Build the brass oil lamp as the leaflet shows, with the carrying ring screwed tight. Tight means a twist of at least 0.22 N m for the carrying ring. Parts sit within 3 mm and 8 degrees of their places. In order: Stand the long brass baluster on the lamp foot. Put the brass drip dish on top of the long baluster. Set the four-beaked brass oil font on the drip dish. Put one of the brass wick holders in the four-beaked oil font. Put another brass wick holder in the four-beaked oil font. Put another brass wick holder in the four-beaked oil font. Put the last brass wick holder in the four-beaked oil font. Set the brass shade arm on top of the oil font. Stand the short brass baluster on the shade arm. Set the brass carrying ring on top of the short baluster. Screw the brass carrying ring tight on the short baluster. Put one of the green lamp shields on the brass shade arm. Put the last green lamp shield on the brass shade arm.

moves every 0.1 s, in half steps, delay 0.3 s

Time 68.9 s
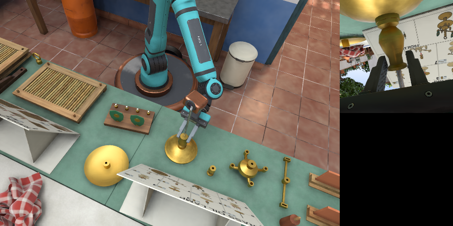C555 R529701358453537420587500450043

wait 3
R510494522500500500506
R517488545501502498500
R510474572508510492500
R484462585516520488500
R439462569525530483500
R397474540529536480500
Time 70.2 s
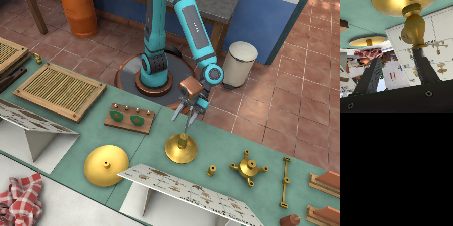C555 R523695372446550432578499438053

R368532433509514491500
R369534431508514492500
R370534429505512494500
R372534428505510494500
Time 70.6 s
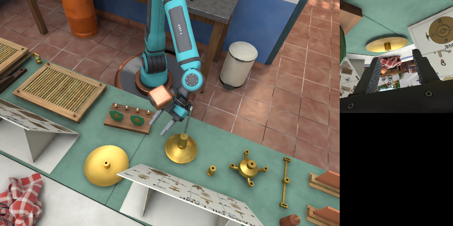C555 R500699365444562446569500428053

R381532432505510494500
R392530439505510494500
R414522453
R436514467501504498500
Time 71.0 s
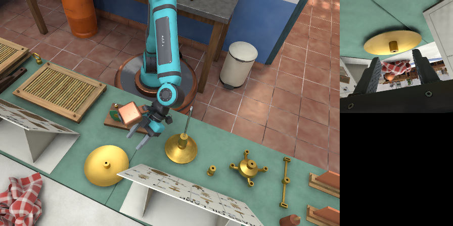C555 R479705352443568453564500423053

R464508482500502500500
hold
hold
hold
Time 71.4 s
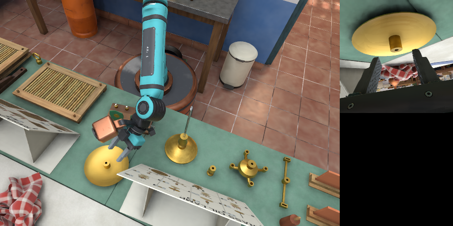C555 R463710343444571457560500420053

hold
R491516496
R483534490
R473548482
R470546480
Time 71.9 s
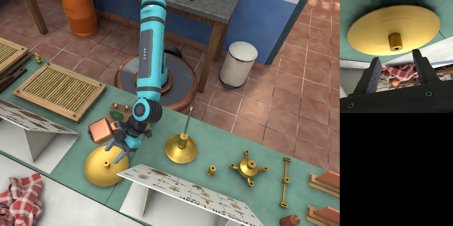C555 R461710342443571458560500420053

R474536484
R481524489
hold
R495502498
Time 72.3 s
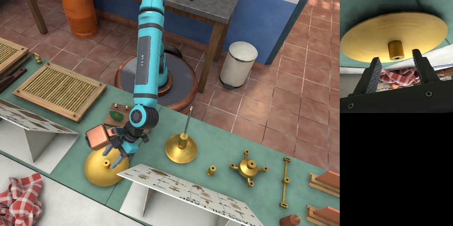C555 R457717339443571458560500420053

hold
hold
hold
R499498502500500500460
